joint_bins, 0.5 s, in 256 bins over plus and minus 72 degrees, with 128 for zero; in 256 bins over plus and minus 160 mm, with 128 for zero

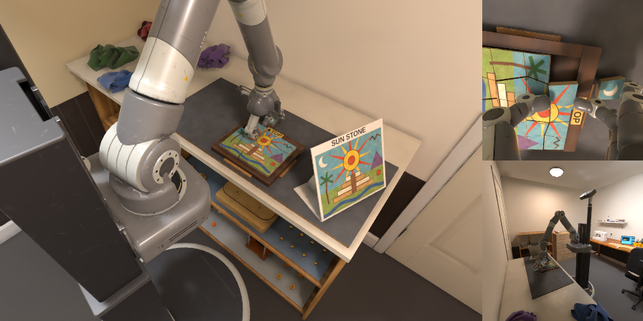R joints -17 34 -2 116 -7 31 -7, 539 131 849, 5 1 -100, 97 23 5, 35, tips 0 -31 158, 30 107 171, 0 27 160, -30 100 175. Torso joints 764. Base. Camera -64 -411 1570, 46 49 -74, 75 -66 3

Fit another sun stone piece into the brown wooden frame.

129 129 128 128 128 126 128 64 128 122 129 128 128 128 128 135 130 128 128 128 128 128 128 128
